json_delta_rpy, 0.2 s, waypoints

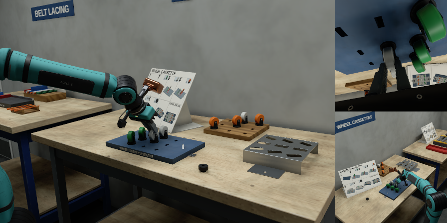R 602 -35 75, 56 23 -80, -38 93 0, 17. Camera 89 -1094 420, 47 85 -23, 87 -49 -4

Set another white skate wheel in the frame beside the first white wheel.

{"arm": {"position": {"x": 0.9, "y": 0.0, "z": -1.1}, "grip": 0.36}}
